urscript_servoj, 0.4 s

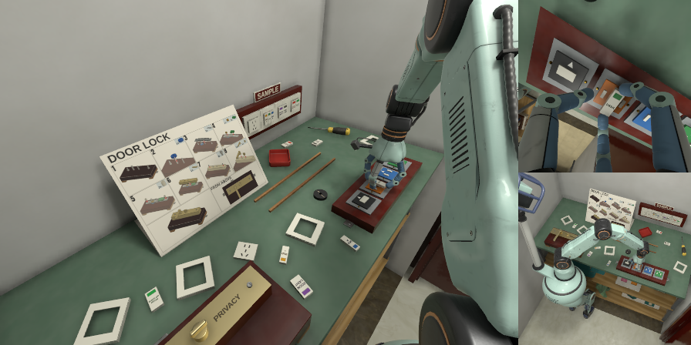R joints 56 39 91 11 51 21, 290 -435 66, -1 10 -99, 10 -99 -10, 47, tips 0 -26 145, 31 15 146, -31 15 146. Torso joints 288. Base. Camera 65 182 547, 65 -48 -60, -63 -77 -6
servoj([0.9822, 0.6868, 1.5899, 0.1967, 0.8963, 0.3596])
rq_move(170)
set_thumb([0.000, -0.026, 0.145])
set_index([0.031, 0.015, 0.146])
set_middle([-0.031, 0.015, 0.146])
set_torso([0.288])
set_base([0.000, 0.000, 0.0000])

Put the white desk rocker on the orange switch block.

servoj([0.9810, 0.6958, 1.5845, 0.1970, 0.8918, 0.3594])
rq_move(198)
set_index([0.024, 0.014, 0.145])
set_middle([-0.024, 0.013, 0.144])
set_base([0.000, 0.000, -0.0001])
